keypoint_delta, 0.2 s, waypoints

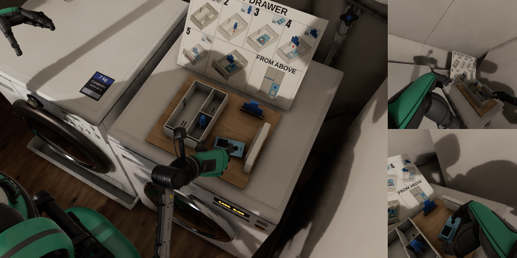R 41 884 430, 7 68 73, 99 2 -11, 35, tips 15 12 124, 16 82 125, 6 43 73, -10 41 64, -22 39 58. L -467 730 695, 71 44 -55, -66 12 -74, 96, tips 15 12 123, 21 -106 124, 4 -106 125, -13 -107 122, -28 -104 102. Base. Camera 978, -2 88 48, 100 2 0

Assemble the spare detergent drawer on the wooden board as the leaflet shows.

R489511475528499505533499485t500500500i500500500m500500500r500500501l500500501 L500500500t500500500i500500500m500500500 B500500500
